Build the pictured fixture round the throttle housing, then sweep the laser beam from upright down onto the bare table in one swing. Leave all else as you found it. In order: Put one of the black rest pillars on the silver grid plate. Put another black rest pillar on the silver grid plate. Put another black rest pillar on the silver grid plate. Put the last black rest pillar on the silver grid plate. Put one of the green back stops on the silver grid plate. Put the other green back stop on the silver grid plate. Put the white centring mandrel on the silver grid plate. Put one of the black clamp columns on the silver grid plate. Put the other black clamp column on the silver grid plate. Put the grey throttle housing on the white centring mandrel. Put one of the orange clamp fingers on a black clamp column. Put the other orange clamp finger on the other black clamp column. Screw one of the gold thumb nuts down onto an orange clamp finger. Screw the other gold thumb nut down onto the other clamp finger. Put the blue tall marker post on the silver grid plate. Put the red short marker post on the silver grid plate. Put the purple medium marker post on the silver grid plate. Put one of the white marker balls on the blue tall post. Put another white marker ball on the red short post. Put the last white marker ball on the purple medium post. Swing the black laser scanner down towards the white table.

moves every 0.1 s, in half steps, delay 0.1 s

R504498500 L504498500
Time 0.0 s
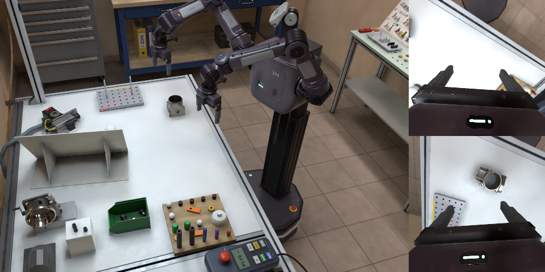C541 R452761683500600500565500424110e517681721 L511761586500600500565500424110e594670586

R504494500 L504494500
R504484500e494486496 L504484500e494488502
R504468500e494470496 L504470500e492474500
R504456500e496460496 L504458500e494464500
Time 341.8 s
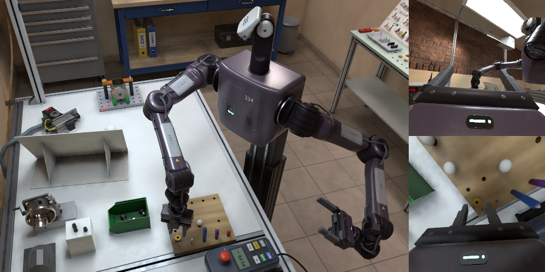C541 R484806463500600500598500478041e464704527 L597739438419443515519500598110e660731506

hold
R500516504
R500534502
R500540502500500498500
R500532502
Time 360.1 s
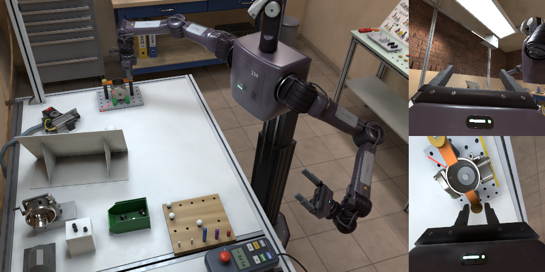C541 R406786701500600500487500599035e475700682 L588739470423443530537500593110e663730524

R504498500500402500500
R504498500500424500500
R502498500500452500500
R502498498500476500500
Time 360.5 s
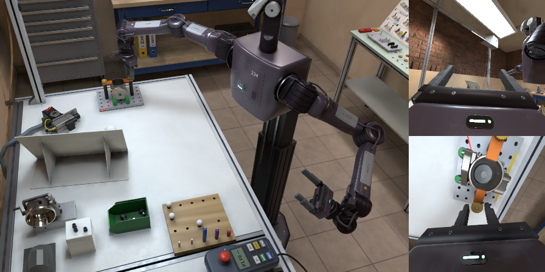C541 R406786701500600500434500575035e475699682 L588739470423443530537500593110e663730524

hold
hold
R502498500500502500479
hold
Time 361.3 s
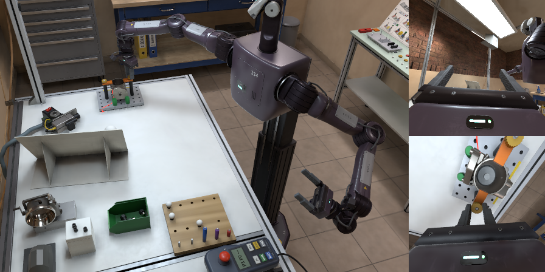C541 R406786701500600500426500568025e475699682 L588739470423443530537500593110e663730524

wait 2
R504498500500516500500
R504498500500536500500
R504498500500564502500
R504498500500590502500
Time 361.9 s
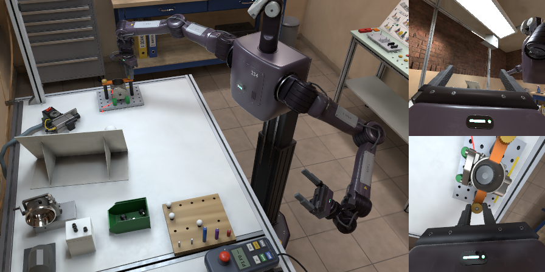C541 R406786701500600500436500577025e474699681 L588739470423443530537500593110e663730524

R504498500500600500500
R504498500500602500500
R504498500500602500500
R504498500500602500500
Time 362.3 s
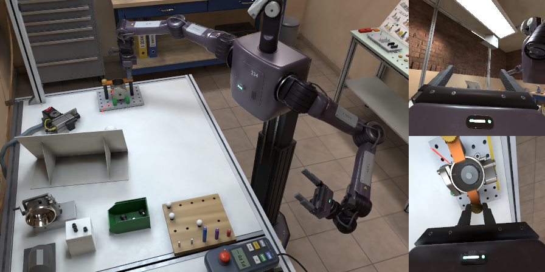C541 R406786701500600500512500599025e475701682 L588739470423443530537500593110e663730524

R504498500500602500500
R504498500500602500500e498496500
R504498500500602500500
R504498498500602500500
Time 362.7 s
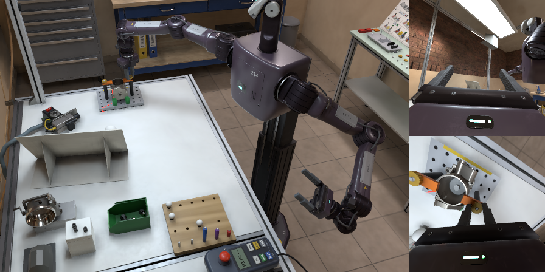C541 R406786701500600500572500570025e475700682 L588739470423443530537500593110e663730524

R504498498500604500500
R504498500500604500500
R504498500500602500500
R504498500500602500500
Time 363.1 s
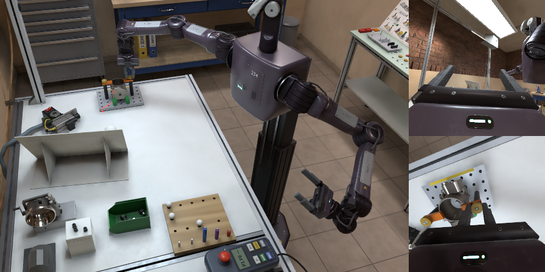C541 R406786701500600500599500489025e475701682 L588739470423443530537500593110e663730524

R504498500500602500500
R504498500500602500500
R504498500500602500500
R504498500500602500500
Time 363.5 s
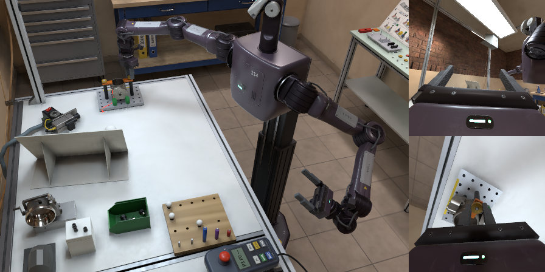C541 R406786701500600500563500423025e475702682 L588739470423443530537500593110e663730524

R504498500500602500500
R504498500500604500500
R504498500500602500500
R504498500500602500500
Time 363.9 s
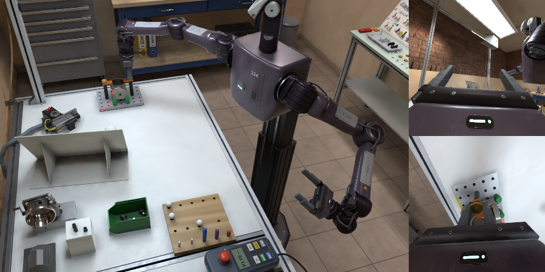C541 R406786701500600500500500400025e475703682 L588739470423443530537500593110e663730524

R504496500500602500500e498498500
R504496500500602500500
R504496500500602500500
R504496500500598500500
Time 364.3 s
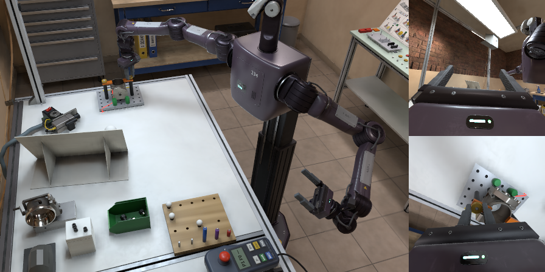C541 R406786701500600500430500428025e475703682 L588739470423443530537500593110e663730524

R504498500500576500500
R504498500500550500510
R504498500500524500500
hold
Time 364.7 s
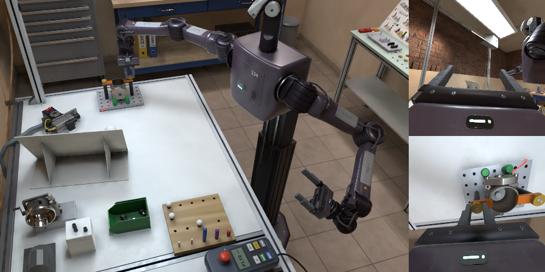C541 R406786701500600500403500478025e475703682 L588739470423443530537500593110e663730524

hold
R502498498500500500500
hold
R502498498500498500500
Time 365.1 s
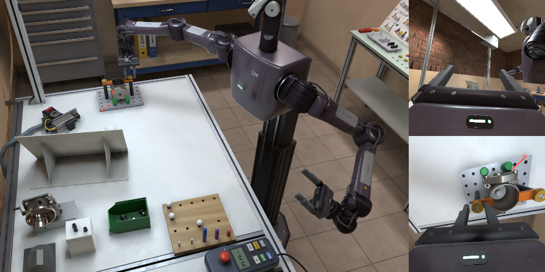C541 R406786701500600500402500481035e475704681 L588739470423443530537500593110e663730524

R502498500500484500500
R502496500500464500500
R502496500500436500500
R504498498500410500500
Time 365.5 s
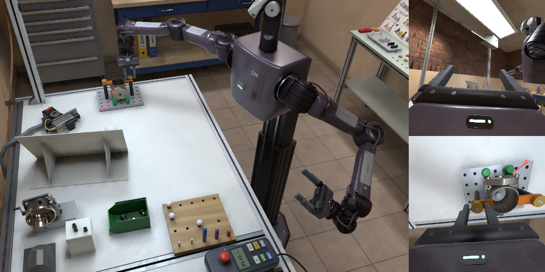C541 R406786701500600500407500462035e474703681 L588739470423443530537500593110e663730524

R504498498500400500500
R502498500500398500500
R502498500500398502500e500492504
R502498500500398500500 Le500504500
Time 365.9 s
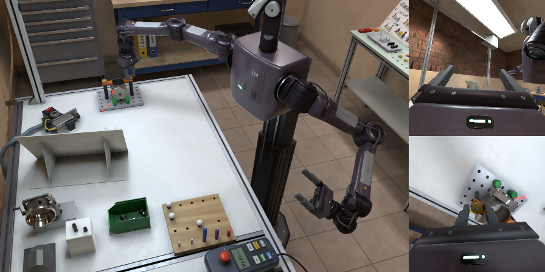C541 R406786701500600500458500409035e475703681 L588739470423443530537500593110e663729524

R504498500500398500500e502494502
R504498498500396500500
R504496500500398500500
R502500500500398500500
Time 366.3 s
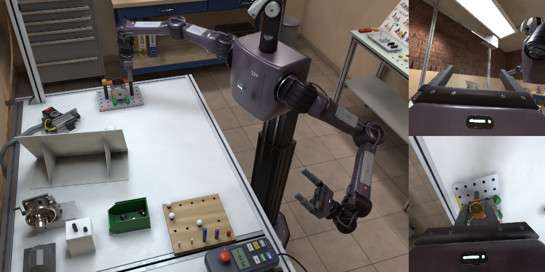C541 R406786700500600500525500403035e475702682 L588739470423443530537500593110e663730524

R502498500500398500500
R502498500500398500500
R504498500500398500500
R502498500500398500500
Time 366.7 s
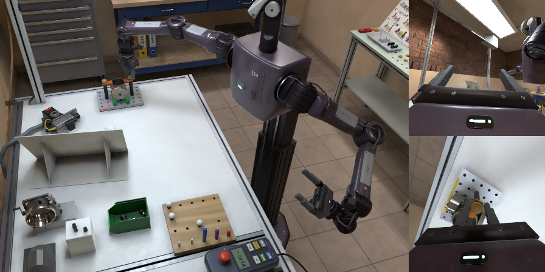C541 R406786701500600500590500457035e475702682 L588739470423443530537500593110e663730524

R502498500500398500500
R502498498500398500500
R504498500500398500500
R504498500500398500500
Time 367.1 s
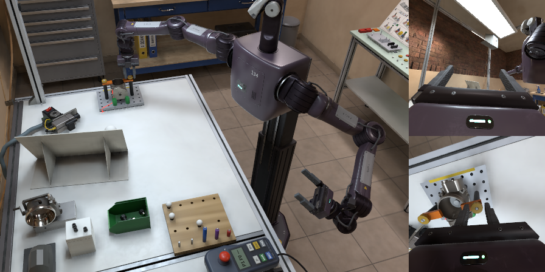C541 R406786700500600500597500524035e474701681 L588739470423443530537500593110e663730524

R502498500500398500500e500490500
R502496500498398502500
R502496500498398502500
R504498500500398500500
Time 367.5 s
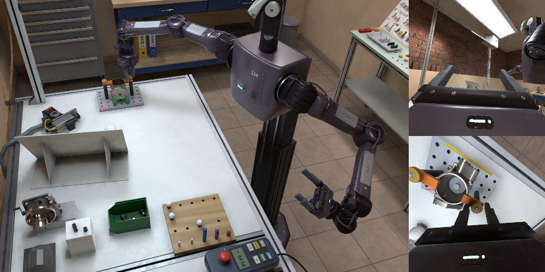C541 R406786700500600500553500585035e475700682 L588739470423443530537500593110e663730524

R502498498500396500500
R502498500500398500500
R504498500500398500500
R502498500500402500500
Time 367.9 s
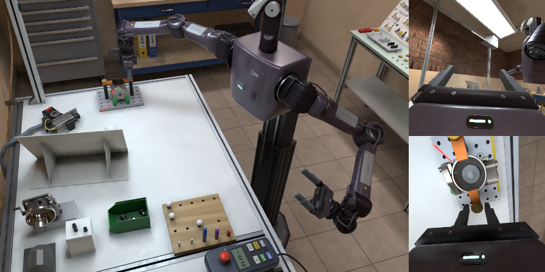C541 R406786701500600500468500595035e475700681 L588739470423443530537500593110e663730524

R502498500500424502500
R504498500500452502500
R504498500500476500500
hold
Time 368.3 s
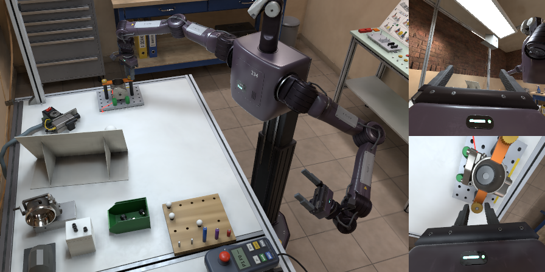C541 R406786701500600500427500568035e475699682 L588739470423443530537500593110e663730524

hold
R502498500500502500479
hold
hold
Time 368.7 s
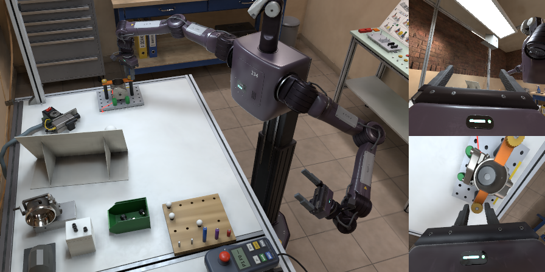C541 R406786701500600500426500568035e475699681 L588739470423443530537500593110e663730524

hold
hold
hold
hold
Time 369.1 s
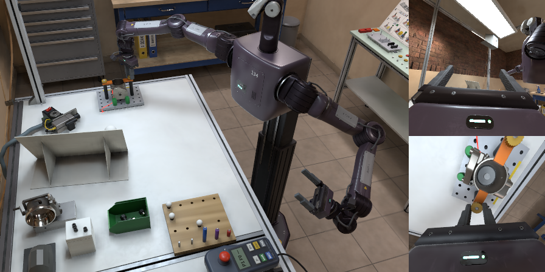C541 R406786701500600500426500568025e475699681 L588739470423443530537500593110e663730524

hold
R504498498500516500500
R504498500500536500500
R504498500500564500500
R504498500500590500500
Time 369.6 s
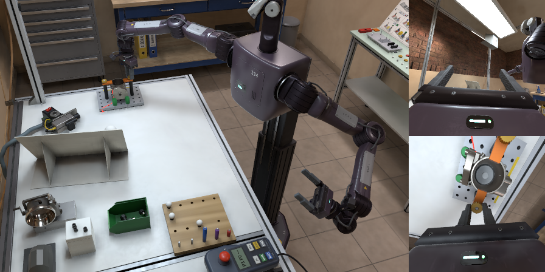C541 R406786701500600500441500581025e475700682 L588739470423443530537500593110e663730524

R504498500500600500500
R504498500500602500500
R504498500500602500500
R502498500500602500500
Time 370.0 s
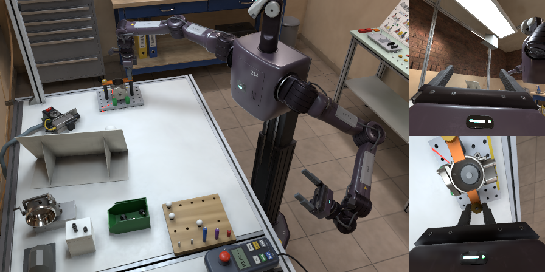C541 R406786701500600500512500599025e475701682 L588739470423443530537500593110e663730524

R502498500500602500500e498496498
R502498500500602500500
R504498500500602500500
R504498500500602500500
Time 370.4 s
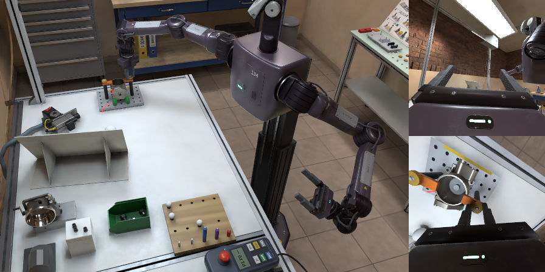C541 R406786700500600500578500562025e475701682 L588739470423443530537500593110e663730524

R504498500500604500500
R504498500500604500500
R504498500500602498500
R504498500500602498500
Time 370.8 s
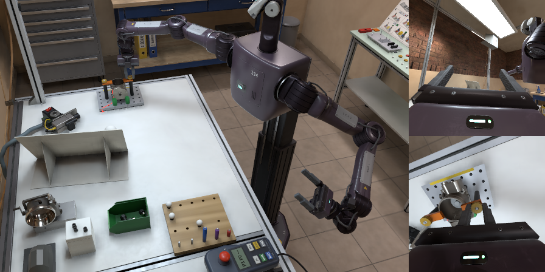C541 R406786700500600500599500489025e475701682 L588739470423443530537500593110e663730524

R504498500500602500500
R504498500500602500500
R504498500500602500500
R504498500500602500500
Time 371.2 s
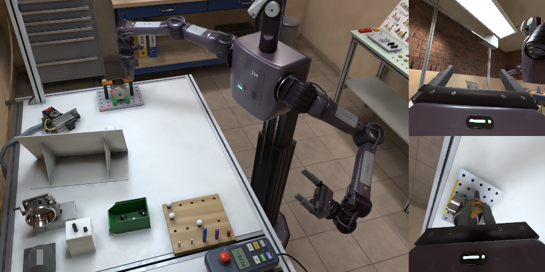C541 R406786700500600500564500423025e475702682 L588739470423443530537500593110e663730524

R504498500500604500500
R504498500500604500500
R504498500500602500500e500496500
R504498500500602500500
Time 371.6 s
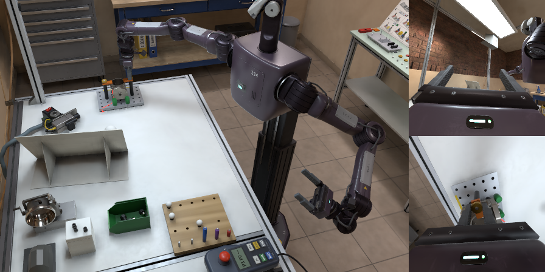C541 R406786701500600500490500400025e475702682 L588739470423443530537500593110e663730524

R504496500500602500500
R504496500500602500500
R504496500500602500500
R504496498500598500500
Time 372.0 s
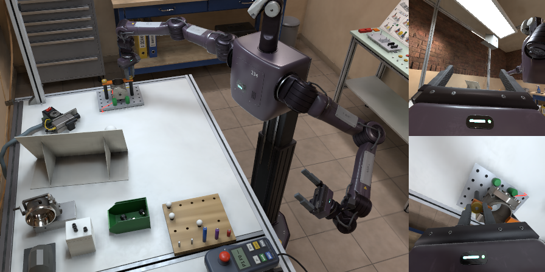C541 R406786701500600500430500428025e475703682 L588739470423443530537500593110e663730524

R504498498500576500500
R504498498500548500510
R504498498500524500500
hold
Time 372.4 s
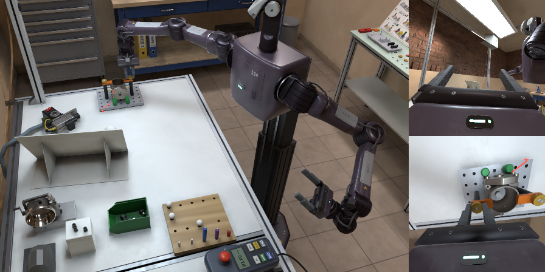C541 R406786701500600500402500480025e475703682 L588739470423443530537500593110e663730524

hold
hold
hold
R502498500500498500500
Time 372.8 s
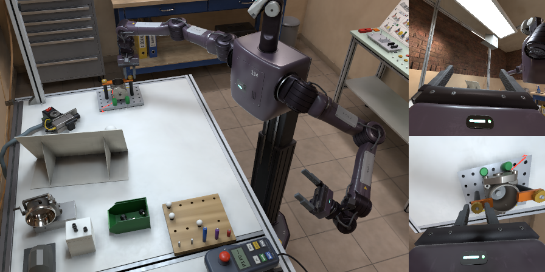C541 R406786701500600500402500481035e475703682 L588739470423443530537500593110e663730524

R502498500500484500500
R502498500500464500500
R502496500500436500500
R504496500500412500500
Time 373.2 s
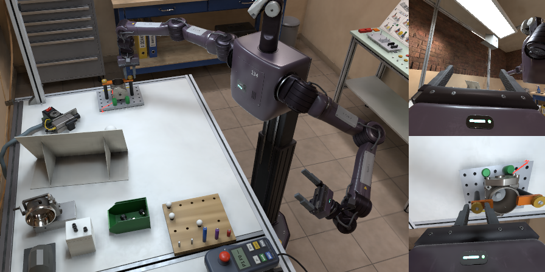C541 R406786701500600500408500462035e475703681 L588739470423443530537500593110e663730524

R504498500500400500500
R502498500500398500500
R502498498500398500500
R502498498500398500500
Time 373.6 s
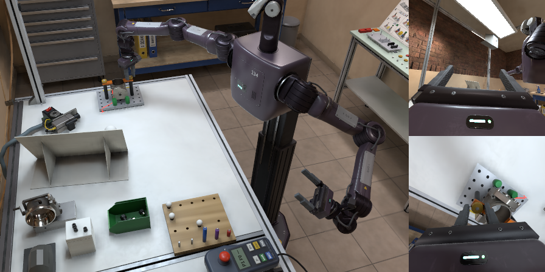C541 R406786701500600500458500409035e475703681 L588739470423443530537500593110e663730524

R504498500500398500500
R504498500500398500500e500490500
R502498500500398500500 Le500504502
R502498500500398500500
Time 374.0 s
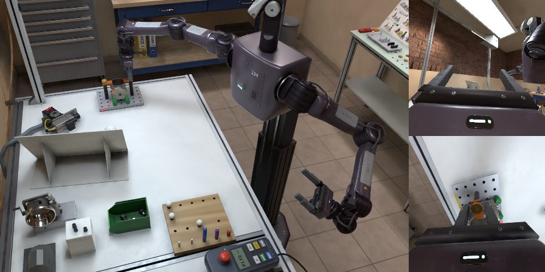C541 R406786701500600500525500403035e475702682 L588739470423443530537500593110e663729524

R504498500500398500500
R502496500500398500500e498490500
R502498500500396500500
R502498498500398500500
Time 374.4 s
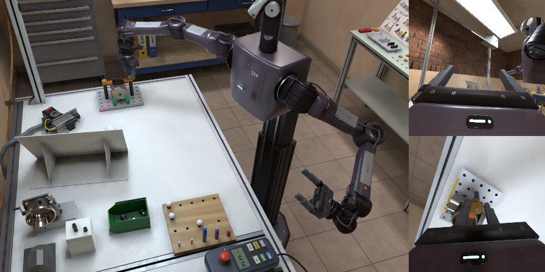C541 R406786701500600500586500448035e475702682 L588739470423443530537500593110e663730524

R504498500500398500500
R502498500500398500500
R502498500500398500500
R502498500500398502500
